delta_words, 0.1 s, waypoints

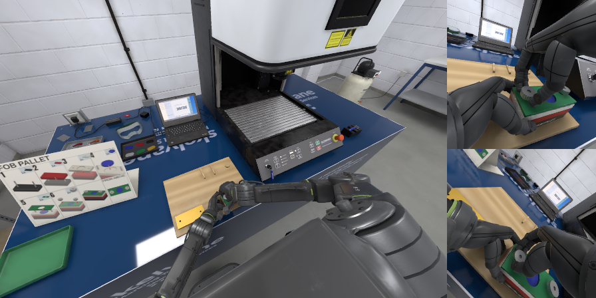R 11 642 298, -1 100 -1, -57 0 82, 19, tips 13 24 104, 20 54 105, 5 57 105, -8 35 48, -18 35 43. L 15 683 302, 75 55 37, 44 0 -90, 52, tips 13 -9 104, 20 -73 105, 6 -73 105, -9 -36 47, -18 -35 43. Base. Head -26 47. Camera 723, 0 73 68, 100 0 0

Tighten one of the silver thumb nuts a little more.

R right 0 tipaway 0 close 16t505519494i498491497m499491497r500499501l500500500 L up 1 near 1 tipaway 0 close 15t504456484i498526495m499525492r500499500l500499500 B500500500 E499498
